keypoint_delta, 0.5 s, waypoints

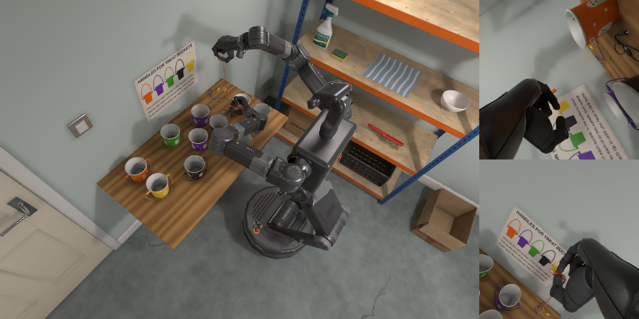R -35 810 1018, -28 95 14, -85 -31 42, 0, tips 18 35 107, 19 54 108, 7 45 63, -10 43 56, -22 42 51. L 16 1118 1025, -95 18 25, -25 0 -97, 4, tips 18 -33 107, 18 -61 108, 6 -43 75, -10 -40 66, -21 -39 60. Base. Camera 2143, 6 85 52, 100 -7 0

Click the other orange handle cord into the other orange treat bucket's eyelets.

R500500500504501498496498502t501511495i504487490m500500500r500499501l501500501 L500500500499499496502499505t500500500i500500500m500500500r500500500l500500500 B500500500
